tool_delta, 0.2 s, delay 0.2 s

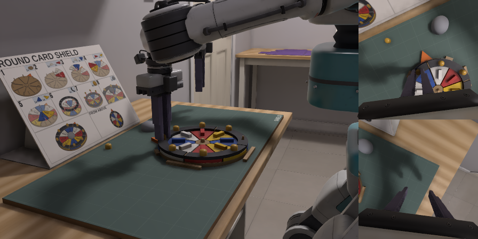R 72 254 1255, 0 100 0, 17 0 99, 71. L -51 305 876, 1 100 0, 64 0 77, 16. Base. Camera 359, -1 29 96, 100 2 0

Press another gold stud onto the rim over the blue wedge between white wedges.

R501500501500500500500 L500500514500500500484 B500500500
